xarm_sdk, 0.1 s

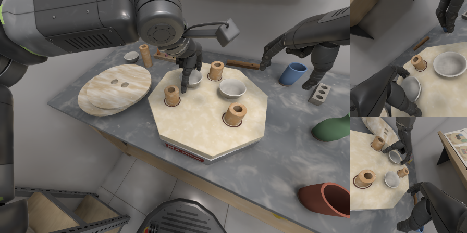R 536 -178 159, 18 -18 -97, 70 71 0, 81, tips 15 -2 124, 24 95 126, 7 95 126, -10 40 66, -21 39 60. L 571 43 101, 0 0 -100, -97 25 0, 92, tips 15 7 124, 24 -100 125, 6 -100 125, -10 -40 63, -21 -39 57. Base. Camera 251 16 359, 54 16 -83, 18 -98 -7
right.set_servo_cartesian([535.5, -178.0, 159.0, 179.8, 14.9, 135.5])
right.set_gripper_position(721)
right.move_thumb(15.3, -1.6, 124.4)
right.move_index(23.9, 94.8, 125.9)
right.move_middle(6.5, 94.8, 125.6)
right.move_ring(-9.8, 39.9, 65.8)
right.move_little(-21.5, 38.7, 59.6)
left.set_servo_cartesian([570.7, 43.1, 100.6, -179.8, -0.2, -104.7])
left.set_gripper_position(818)
left.move_thumb(14.7, 7.3, 124.5)
left.move_index(23.6, -100.1, 125.3)
left.move_middle(6.1, -100.1, 125.5)
left.move_ring(-9.9, -39.7, 63.1)
left.move_little(-21.4, -39.5, 57.5)
base.move(0.0, 0.0, 0.0)

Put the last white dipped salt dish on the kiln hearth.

right.set_servo_cartesian([535.4, -178.0, 159.0, 179.8, 14.8, 135.4])
right.set_gripper_position(716)
right.move_thumb(15.4, -0.9, 124.5)
right.move_index(23.9, 94.9, 125.9)
right.move_middle(6.5, 95.0, 125.6)
right.move_ring(-9.8, 39.9, 65.7)
right.move_little(-21.3, 38.7, 59.7)
left.set_gripper_position(826)
left.move_thumb(14.7, 7.7, 124.7)
left.move_index(23.6, -100.6, 124.8)
left.move_middle(6.0, -100.3, 125.5)
left.move_ring(-10.0, -39.9, 65.8)
left.move_little(-21.3, -39.4, 58.6)
